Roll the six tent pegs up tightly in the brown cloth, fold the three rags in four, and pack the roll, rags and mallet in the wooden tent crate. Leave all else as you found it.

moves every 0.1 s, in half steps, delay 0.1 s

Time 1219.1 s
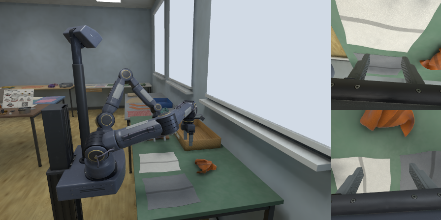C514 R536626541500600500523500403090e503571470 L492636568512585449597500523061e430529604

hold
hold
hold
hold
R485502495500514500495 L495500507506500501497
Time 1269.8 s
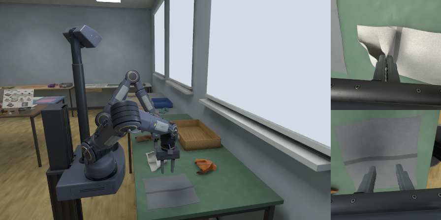C514 R503638478499600505402500480038e468546413 L486653561506594466482534592002e444531595

R466508575506498501500
R466508577506498501497e544516535
R466510575506500501500e546518537
R468516573506500501500
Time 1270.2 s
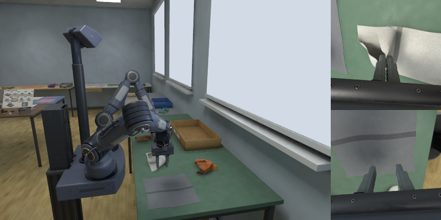C514 R496640495498600508402500480038e477548421 L486653561506594466482534592002e444531595

R471522572508500501500
R471526572508500501500
R471526572508500501500
R470526574508500501500e544528559
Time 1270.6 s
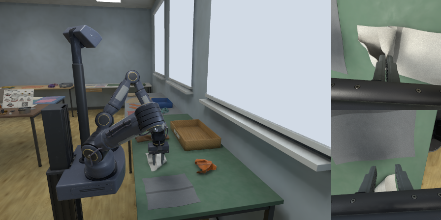C514 R490645510497599513402500480035e486551431 L486653561506594466482534592002e444531595

R470524574508500501500e540530560
R471526572506500501500e537528564
R474532566506500499500e533528565
R482548554e531536563
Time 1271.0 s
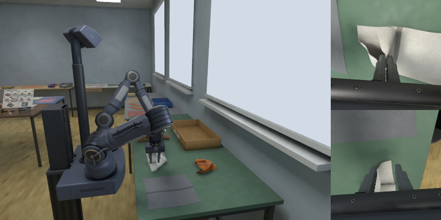C514 R484651526496598518402499480035e495557445 L486653561506594466482534592002e444531595

R489558537
R492540519
hold
hold
